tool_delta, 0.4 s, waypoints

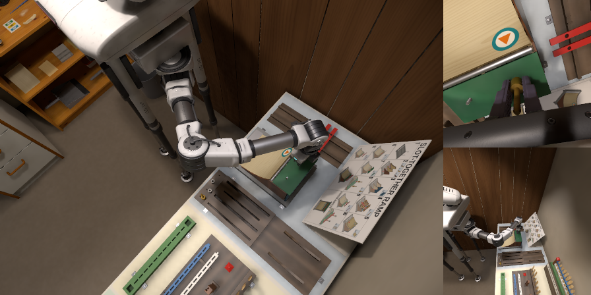R 210 982 367, 0 100 0, 78 0 62, 18. Base. Camera 1106, -8 91 40, 100 9 0

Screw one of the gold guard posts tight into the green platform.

R501500499500501606494 B500500500
